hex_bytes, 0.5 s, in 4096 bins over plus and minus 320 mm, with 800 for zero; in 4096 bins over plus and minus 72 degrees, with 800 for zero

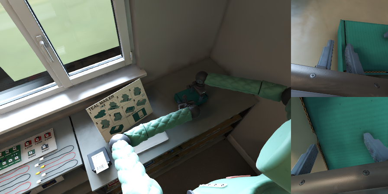R 348 1094 808, 0 100 1, -45 -1 89, 92. L 222 1075 744, -22 58 79, 96 1 26, 24. Base. Camera 1180, -3 80 59, 100 4 0

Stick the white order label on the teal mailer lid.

7798477727FD7FE9E287D6FE4E36118AB8519DFC82800800800
